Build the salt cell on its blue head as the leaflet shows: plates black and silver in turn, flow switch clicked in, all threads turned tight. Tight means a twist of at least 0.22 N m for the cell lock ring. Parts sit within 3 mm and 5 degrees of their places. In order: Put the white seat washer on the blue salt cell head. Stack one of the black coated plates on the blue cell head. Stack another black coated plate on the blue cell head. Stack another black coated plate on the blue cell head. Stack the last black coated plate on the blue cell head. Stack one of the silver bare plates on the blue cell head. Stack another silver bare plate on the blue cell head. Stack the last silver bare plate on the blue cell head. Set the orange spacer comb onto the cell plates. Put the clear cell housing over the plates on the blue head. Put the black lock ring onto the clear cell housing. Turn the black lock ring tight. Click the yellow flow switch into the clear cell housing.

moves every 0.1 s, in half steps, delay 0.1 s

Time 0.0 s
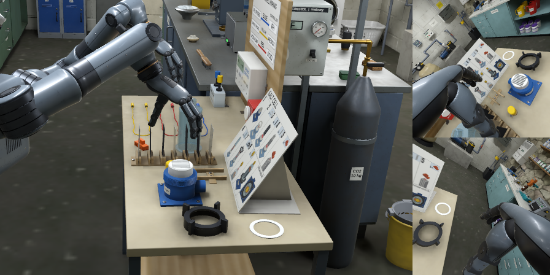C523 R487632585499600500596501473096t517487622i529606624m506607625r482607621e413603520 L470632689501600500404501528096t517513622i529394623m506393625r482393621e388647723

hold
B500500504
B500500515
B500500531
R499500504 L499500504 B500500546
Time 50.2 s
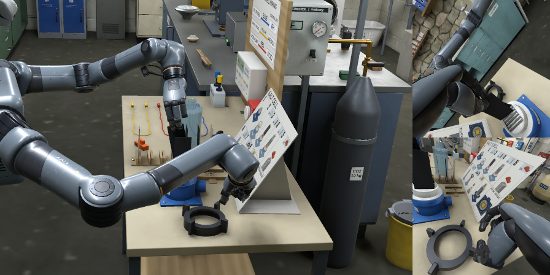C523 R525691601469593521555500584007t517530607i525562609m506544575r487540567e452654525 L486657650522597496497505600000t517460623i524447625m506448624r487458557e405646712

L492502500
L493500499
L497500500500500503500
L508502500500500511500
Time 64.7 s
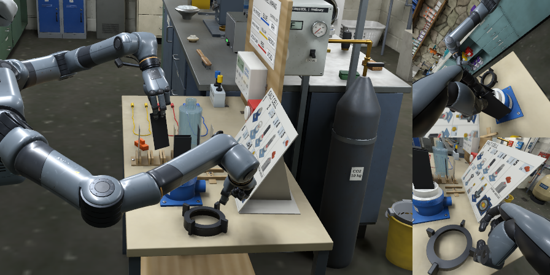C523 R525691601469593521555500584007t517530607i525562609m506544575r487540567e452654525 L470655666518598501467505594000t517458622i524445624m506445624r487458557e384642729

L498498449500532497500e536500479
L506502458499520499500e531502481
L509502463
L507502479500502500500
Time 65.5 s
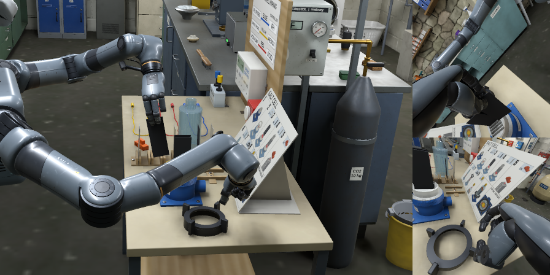C523 R525691601469593521555500584007t517530607i525562609m506544575r487540567e452654525 L470654652520598496491506599000t517458622i524445624m506445624r487458557e393643724

L525504503499500499500
L548508506497500497500
L561508508
L561506508
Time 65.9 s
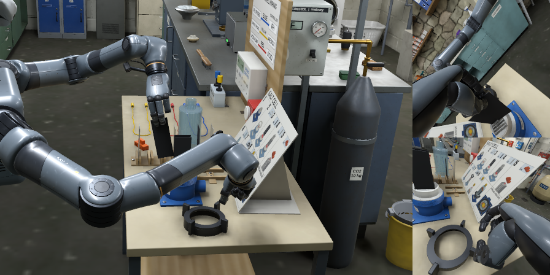C523 R525691601469593521555500584007t517530607i525562609m506544575r487540567e452654525 L475655653521598495491507599000t517458622i524445624m506445624r487458557e396643722

L545506506
L524508505
L508510503
L501512501
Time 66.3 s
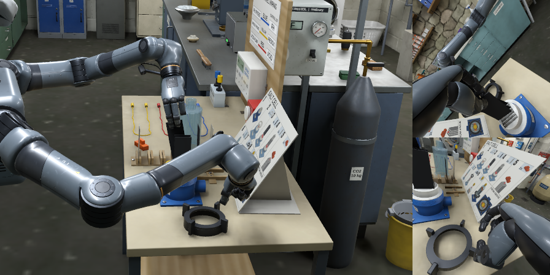C523 R525691601469593521555500584007t517530607i525562609m506544575r487540567e452654525 L485657654521598494491508599000t517458622i524445624m506445624r487458557e401643717

L500512500
L500508500
L496504499
L492502500
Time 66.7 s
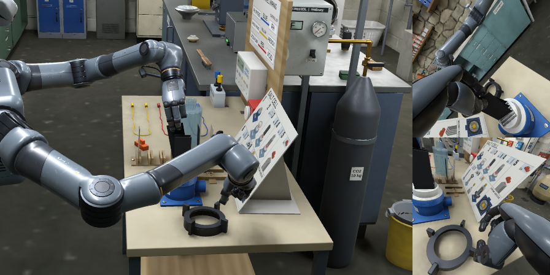C523 R525691601469593521555500584007t517530607i525562609m506544575r487540567e452654525 L485659654521598494491508599000t517458622i524445624m506445624r487458557e401644717

L492500500
L497500500500500503500
L508502500498500510500
L521504502497500517500
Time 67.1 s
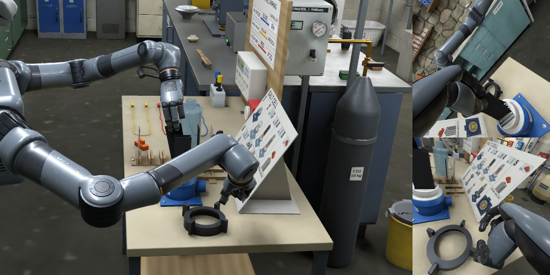C523 R525691601469593521555500584007t517530607i525562609m506544575r487540567e452654525 L484660654521598495491508599000t517458622i524445624m506445624r487458557e400644718

L525504503497500520500
L525504503498500518500
L524504505498500516500
L520504503498500513500
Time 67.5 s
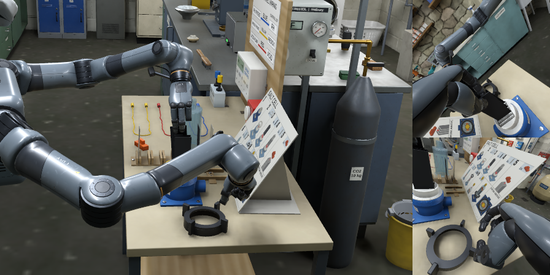C523 R525691601469593521555500584007t517530607i525562609m506544575r487540567e452654525 L488661655508599492490508599000t517458622i524445624m506445624r487458557e407642712

L510502502500500508500
hold
L500500500
hold
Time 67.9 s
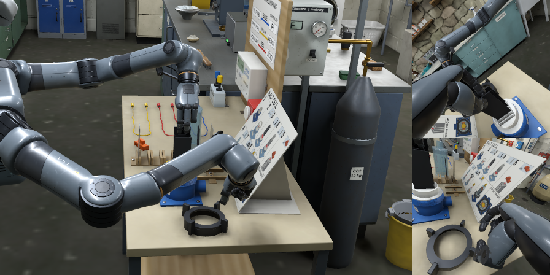C523 R525691601469593521555500584007t517530607i525562609m506544575r487540567e452654525 L491662655501600492490508599000t517458622i524445624m506445624r487458557e410641708

Lt501489496i499508497m500505498
L500498500t500496499i500503499m500502499
Lt500501500i500499500m500499500
Lt500501500i500499500m500499500
Lt500502500i500498500m500498500
Lt500502500i500498500m500498500
Lt500506500i501495500m500494500r500501501
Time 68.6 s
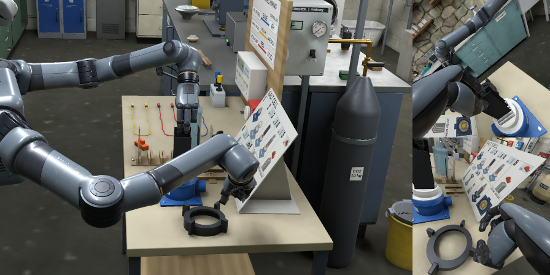C523 R525691601469593521555500584007t517530607i525562609m506544575r487540567e452654525 L491661655501600492490508599001t517460623i524443625m506444624r487458557e410641708

Lt500511500i501491500m500490500r500501505
L500496500500498500500r500501505
L499470501500496500500t500507501r500501506
L500444506500490500500i500498500r500501505e497470506
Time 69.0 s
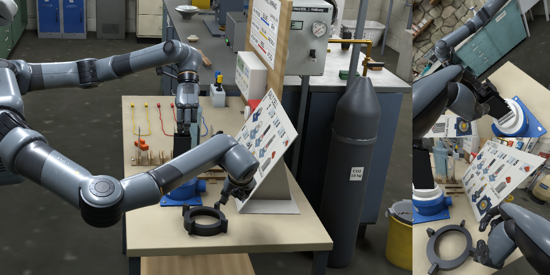C523 R525691601469593521555500584007t517530607i525562609m506544575r487540567e452654525 L491661655501600492489508599018t517470623i525435625m506435624r487459561e410641708

L504438524500476500500e487468518
L508452543503460500500t500501500r500500502e478472532
L512480564503450500500
L515506575501448501500
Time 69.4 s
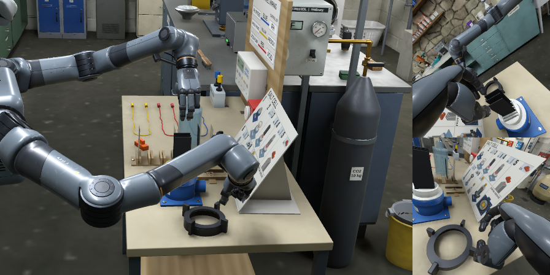C523 R525691601469593521555500584007t517530607i525562609m506544575r487540567e452654525 L492650660502600493472507596023t517473624i525433625m506433624r487460566e408635711

L517524581501446501500
L516526579503446500500
L515526578503446500500
L516526577501446501500
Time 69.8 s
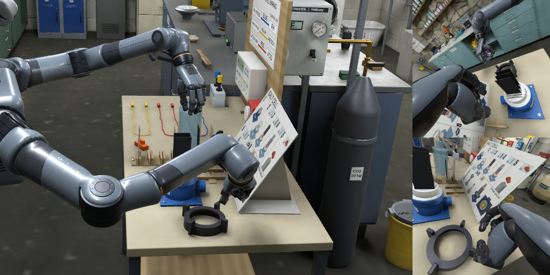C523 R525691601469593521555500584007t517530607i525562609m506544575r487540567e452654525 L495653677504600496437506577024t516473624i525433625m506433624r487460566e399636720

R500500500 L516526577503446503500
L517526578503446503500
L517526578501446501500
L517528578501446501500e483500511
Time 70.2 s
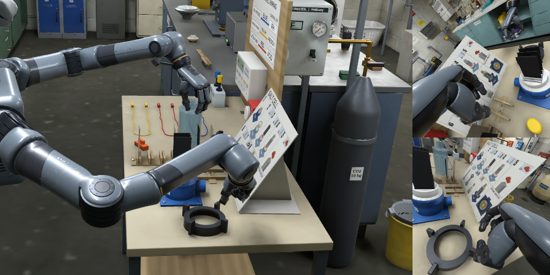C523 R525691601469593521555500584007t517530607i525562609m506544575r487540567e452654525 L499659693503600498411503546024t516474624i525433625m506433624r487460566e393637724

L516530577501446501500e489496508
L515532575503448503500
L512542561503452503500
L509550544501456501500
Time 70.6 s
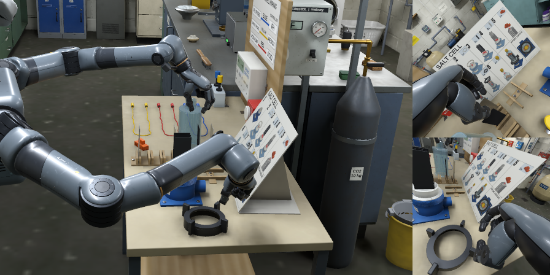C523 R525691601469593521555500584007t517530607i525562609m506544575r487540567e452654525 L502665710501600499400501508024t516474624i525433625m506433624r487460566e391637726

L507552527500470500500
L503546514500484500500
L500528506
hold
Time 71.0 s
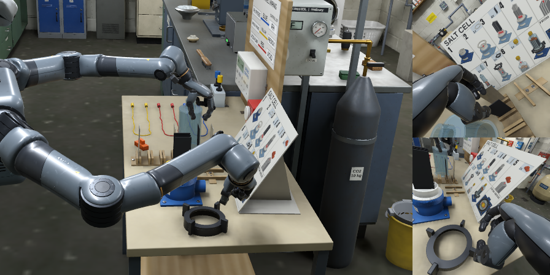C523 R525691601469593521555500584007t517530607i525562609m506544575r487540567e452654525 L504675717500600499401500485024t516474624i525433625m506433624r487460566e390641726

hold
hold
hold
L499516499t500497500i500502500m500503500
L497532497t500495500i500505500m500505500
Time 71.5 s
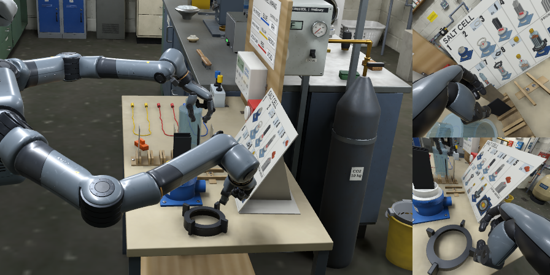C523 R525691601469593521555500584007t517530607i525562609m506544575r487540567e452654525 L504676717500600500401500484024t516474624i525433625m506433624r487460566e390641726

L497540497500502500500t500495500m500505500
L499536499t500495500i500505500m500505500
L499524499t500496500i500505500m500505500
Lt500496500i500505500m500505500
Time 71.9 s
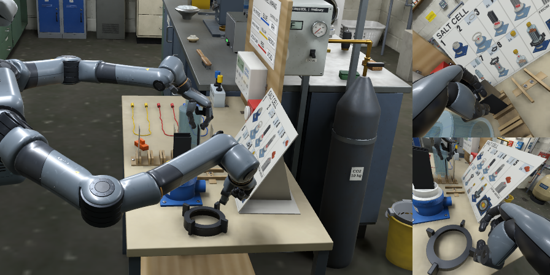C523 R525691601469593521555500584007t517530607i525562609m506544575r487540567e452654525 L503683717500600500401500485015t517469624i525438625m506438625r487460566e390645726

Lt500495500i500505500m500505500
Lt500495500i500505500m500505500
Lt500495500i500505500m500505500
Lt500495500i500505500m500502500
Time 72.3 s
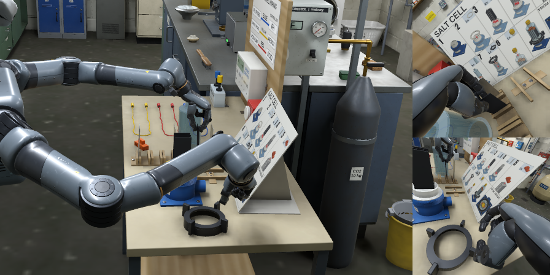C523 R525691601469593521555500584007t517530607i525562609m506544575r487540567e452654525 L503685717500600500401500485002t517463624i524444625m506445625r487460566e389645726

Lt501496499i500502499m500502499
Lt502489495i500505497m500505496r500500498
L499496499t502482492i499509496m500509495r500500497
L500472500i499510496m500509495
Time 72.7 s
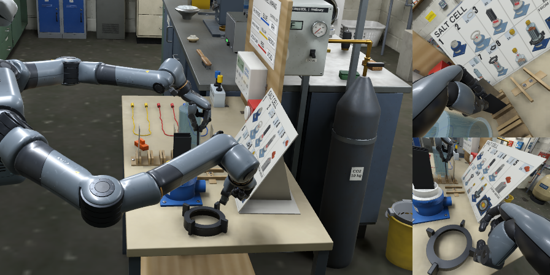C523 R525691601469593521555500584007t517530607i525562609m506544575r487540567e452654525 L503685717500600500401500485000t517460624i524446625m506446625r487460566e389645726

L500446497501502499500t502483493r500500497
L497436483503514500500r500500497
L495440466504528501500
L486442452504540499500r500500497e499472504
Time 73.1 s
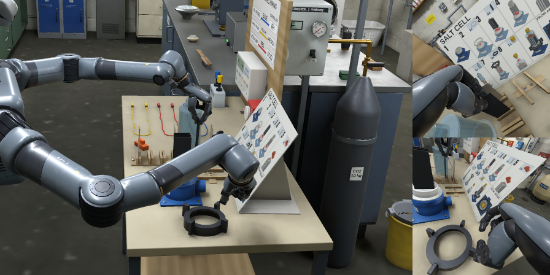C523 R525691601469593521555500584007t517530607i525562609m506544575r487540567e452654525 L503676715500600501401501489000t516459623i524446625m506447624r487460562e390642726

L475450443504548499500e489474508
L463460439506552497500
L453470437506554497500r500499498
L447480437506554497500
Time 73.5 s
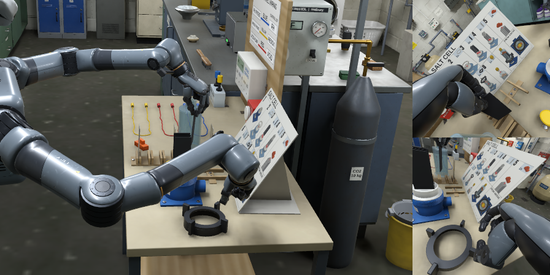C523 R525691601469593521555500584007t517530607i525562609m506544575r487540567e452654525 L498665704503600505403502523000t516459623i524446625m506447624r487460559e388637727

L446480439504554496500
L444482437503554497500i499510496r500499499
L444482437503554497500
L444480437501554496500
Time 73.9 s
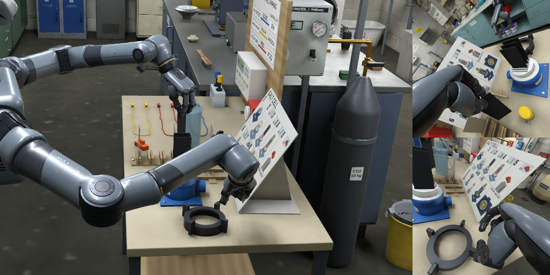C523 R525691601469593521555500584007t517530607i525562609m506544575r487540567e452654525 L489662692508599507416503555000t516459623i524446625m506447624r487459557e383637730

L446480439501554496500
L446482439501554496500
L448482439500554494500e500500500
L454484439499552496500
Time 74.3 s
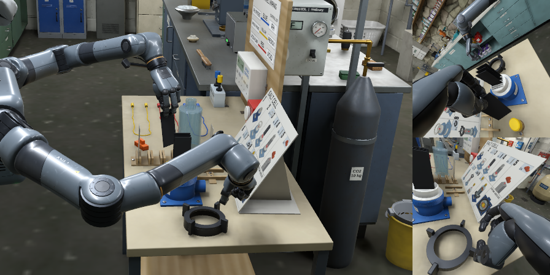C523 R525691601469593521555500584007t517530607i525562609m506544575r487540567e452654525 L477657679515599505444504583000t516459623i524446625m506447624r487458557e381637731

L463486439499548496500
L477492442499542496500
L489498449500532497500
L501502455500520500500
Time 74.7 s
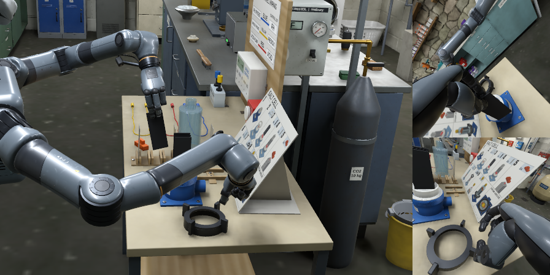C523 R525691601469593521555500584007t517530607i525562609m506544575r487540567e452654525 L468654664520598498482505598000t516459623i524446625m506447624r487458557e385638729

L506504460
L506502477
L501500493499500499500
hold
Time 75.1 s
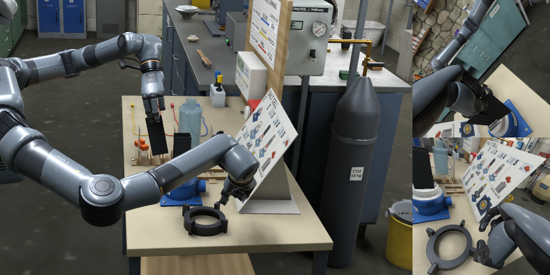C523 R525691601469593521555500584007t517530607i525562609m506544575r487540567e452654525 L469655656520598497491505599000t516459623i524446625m506447624r487458557e390639726

hold
L525502503
L552506505499502499500
L565506506
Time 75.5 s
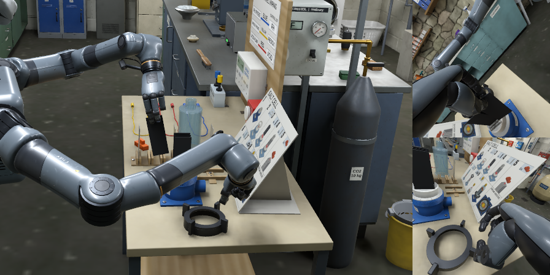C523 R525691602469593521555500584007t517530607i525562609m506544575r487540567e452654525 L471655656521598496491506599000t516459623i524446625m506447624r487458557e391639725

L562506509
L545508506
L525510503e514498489
L510510502e500498500
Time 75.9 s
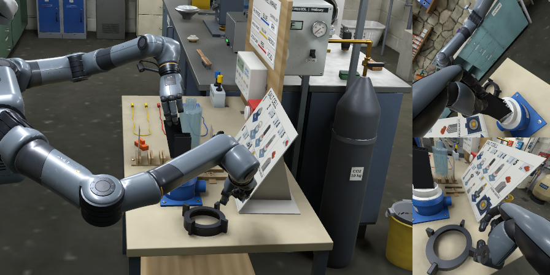C523 R526691601469593521555500584007t517530607i525562609m506544575r487540567e452654525 L483657658521598495492507599000t516459623i524446625m506447624r487458557e399640719

L503510503
L499508501
L497508500
L494504500
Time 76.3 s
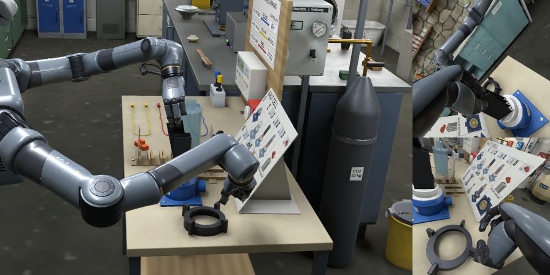C523 R525691601469593521555500584007t517530607i525562609m506544575r487540567e452654525 L485659658521598495492507599000t516459623i524446625m506447624r487458557e399640719

L493502499
L493500499
L496500499500500503500
L507502501498500510500
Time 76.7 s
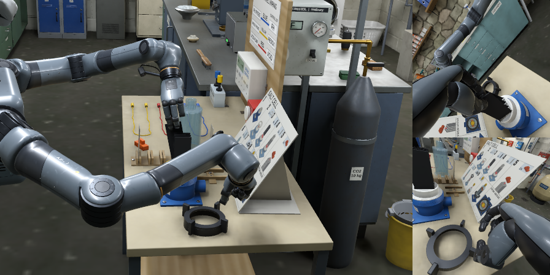C523 R525691601469593521555500584007t517530607i525562609m506544575r487540567e452654525 L484660658521598495492507599000t516459623i524446625m506447624r487458557e398640720

L520504503497500517500
L528506503497500520500
L528506503497500520500
L524506505497500517500
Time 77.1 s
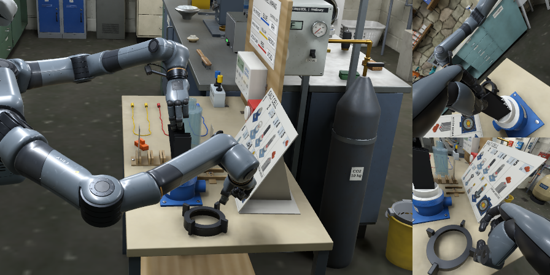C523 R525691601469593521555500584007t517530607i525562609m506544575r487540567e452654525 L487660658511599493491508599000t516459623i524446625m506447624r487458557e403639715

L520504503498500513500i499511495m500507497r500499499
L510502502
L503500500501500501500
hold
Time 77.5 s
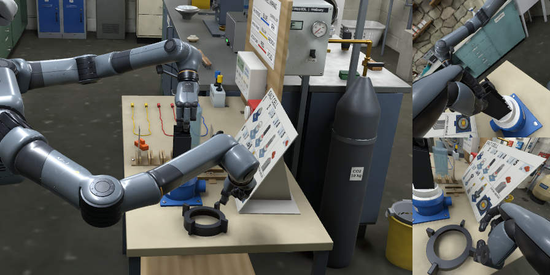C523 R525691601469593521555500584007t517530607i525562609m506544575r487540567e452654525 L490661659501600492491509599000t516459623i524446624m506447624r486457556e409638710

hold
Lt502488496i499508497m500506498
Lt501496499i500503499m500502499
Lt500501500i500499500m500499500
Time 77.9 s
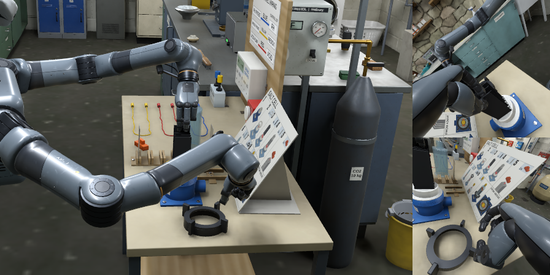C523 R525691601469593521555500584007t517530607i525562609m506544575r487540567e452654525 L491662659501600492490508599000t517460623i524446624m506447625r486457556e409638709

Lt500501500i500499500m500498500
Lt500501500i500498500m500498500
Lt500502500i500498500m500498500
Lt500506500i501494500m500494500r500501502
L500496500t500511500i501489500m500489500r500501505
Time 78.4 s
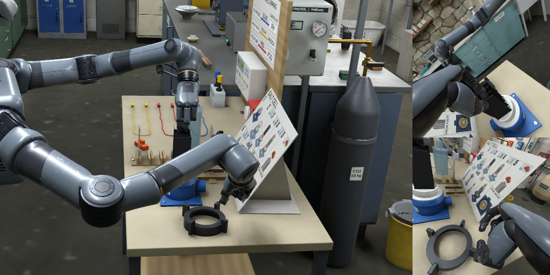C523 R525691601469593521555500584007t517530607i525562609m506544575r487540567e452654525 L490662659501600492490508599001t517462623i524444625m506444625r486457556e409638709

L499470501500496500500r500501505
L496444504500490500500r500501505
L484436518501474501500r500501505
L471452536501460501500t500501500m500499500r500501505e450478555
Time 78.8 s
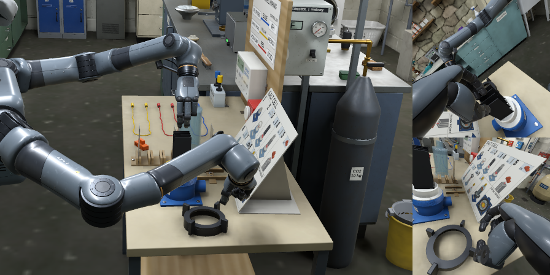C523 R525691601469593521555500584007t517530607i525562609m506544575r487540567e452654525 L490655659501600492487508599022t516472623i525433625m506434625r487458561e409635710

L460480553503452500500
L451506562501448501500
L448522564501446501500
L448526564501446501500
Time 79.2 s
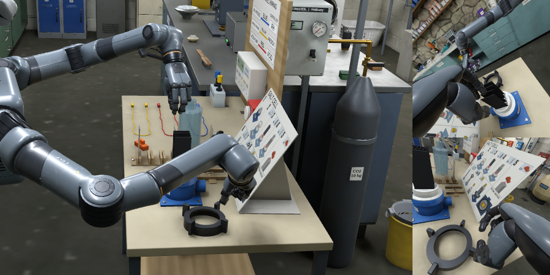C523 R525691601469593521555500584007t517530607i525562609m506544575r487540567e452654525 L483650669503600495455506589023t516473623i525433625m506433625r487459566e394633723

L450526563501446501500
R500500497 L451524562503446503500
L451524562503448503500
L451524562501448501500e406472519
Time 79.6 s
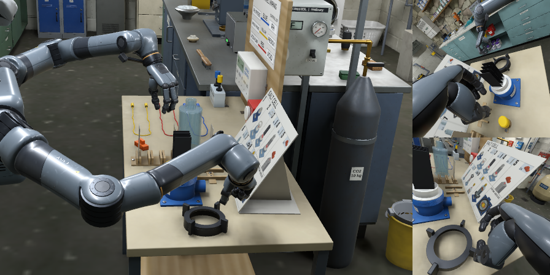C523 R525691601469593521555500584007t517530607i525562609m506544575r487540567e452654525 L472656683503600498423504564023t516473623i525433625m506433625r487459566e373632734

L450524563500446503500
R499498501 L448526564501446504500
L450528563501446504500
L455532560500446503500
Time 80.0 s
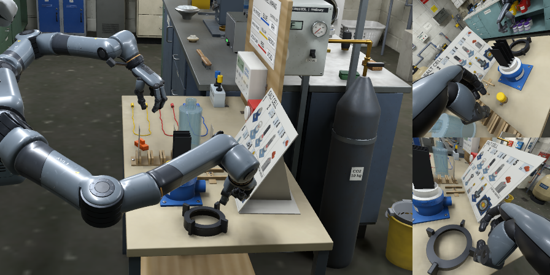C523 R525691601469593521555500584007t517530607i525562609m506544575r487540567e452655525 L461661697502600500404502529024t516473623i525433625m506433625r487459566e354627736

L464542549500450503500
L471548536500458503500
L483550522500472503500
L491546511501484501500
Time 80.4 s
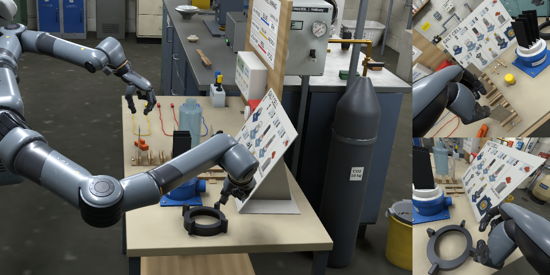C523 R525691601469593521555500584007t517530607i525562609m506544575r487540567e452655525 L453670707501600500400501493024t516473623i525433625m506433625r487459566e342623735

L496530504
hold
hold
hold
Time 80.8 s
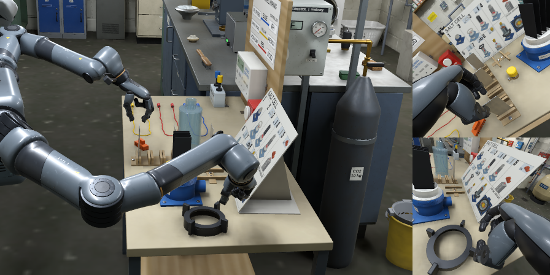C523 R525691601469593521555500584007t517530607i525562609m506544575r487540567e452655525 L451676709500600500401500486024t516473623i525433625m506433625r487459566e341624735

hold
L504518501500498500500t500498500i500503500m500503500
L508536503t500496500i500505500m500505500
L507544501i500505500m500505500
L503538500t500496500i500505500m500505500
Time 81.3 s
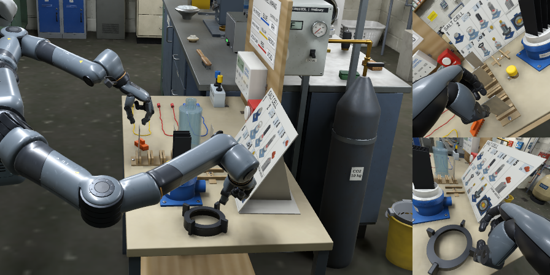C523 R525691601469593521555500584007t517530607i525562609m506544575r487540567e452655525 L452680709500600500401500485019t516471623i525435625m506435625r487459566e342626736

L500522500t500496500i500505500m500505500
Li499505500m500505500
Lt500496500i499506500m500506500
Lt500496500i499506500m500506500
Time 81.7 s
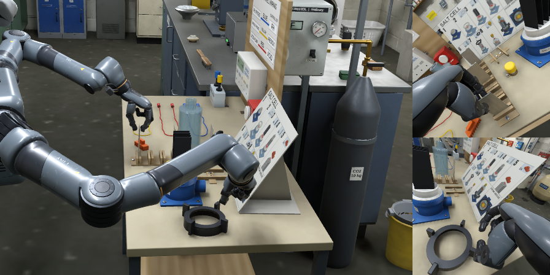C523 R525691601469593521555500584007t517530607i525562609m506544575r487540567e452655525 L453685709500600500401500485008t517467623i525441625m506442625r487459566e343628736

Li499506500m500506500
Lt500496500
Lt501500500i500502499m500501499
Lt501493498i500504498m500503498r500500499
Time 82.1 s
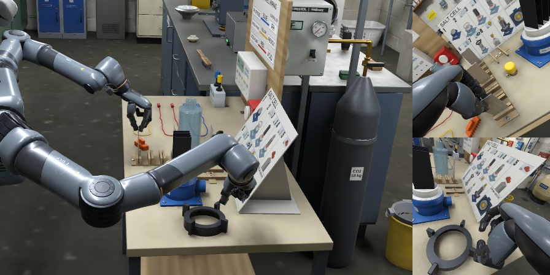C523 R525691601469593521555500584007t517530607i525562609m506544575r487540567e452655525 L453685709500600500401500485000t516464624i524448625m506448625r487459566e343628736

L500496500t502485495i499507497m500507496r500500497
L500474500t502480492i499509496m500509495
L500448497500502500500i499510496r500500497
L502438484501514499500i499511496m500509495r500500497
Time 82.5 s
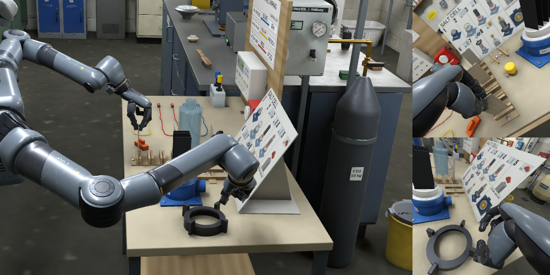C523 R525691601469593521555500584007t517530607i525562609m506544575r487540567e452655525 L453683709500600500401500485000t517462623i524448625m506449624r487459564e343628736

L505442470503528500500
L509446455504540499500r500500497
L513452445506548497500m500509496
L515460438506552497500r500499497e535498502
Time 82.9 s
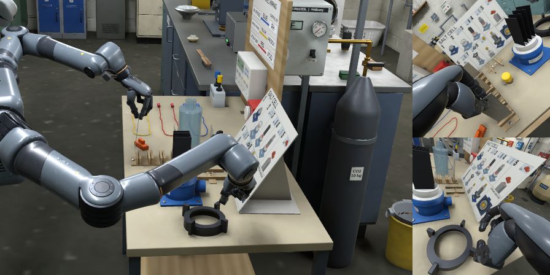C523 R525691601469593521555500584007t517530607i525562609m506544575r487540567e452655525 L454671704501600502400501503000t517461623i524449625m506449624r487459561e344625736

L516468434506554497500e542506503
L518474429504554496500
L518478427504554496500r500499498
L518478429504554496500
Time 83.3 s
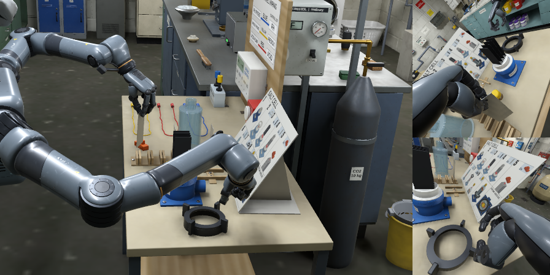C523 R525691601469593521555500584007t517530607i525562609m506544575r487540567e452654525 L457663690505600506409502542000t517462623i524449625m506449624r487458558e353626736

L518478429503554494500
L518478429501552493500
L518480429501552493500
L518478429501554493500
